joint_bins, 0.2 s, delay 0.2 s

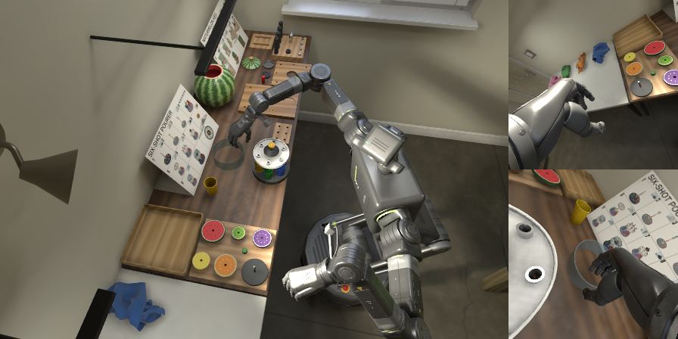R joints 127 74 -117 99 96 -51 1, 538 -379 84, 0 0 -100, 93 38 0, 39, tips 15 20 124, 21 74 125, 4 73 125, -13 75 122, -28 76 109. L joints 127 70 -68 107 90 -103 36, 435 350 319, 0 0 -100, -100 0 0, 33, tips 15 -13 125, 15 -80 126, 6 -43 74, -10 -41 66, -22 -39 59. Torso joints 175. Base. Camera 567 596 1314, -5 -55 -83, -99 13 -3

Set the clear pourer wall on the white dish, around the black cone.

120 128 127 129 124 136 129 60 128 130 128 128 124 128 128 125 128 128 124 128 128 125 128 128 128 128 128 128 128 128 89 128 128 128 128 128 128 128 128 128 128 128 128 128 128 128 128 128 128 128
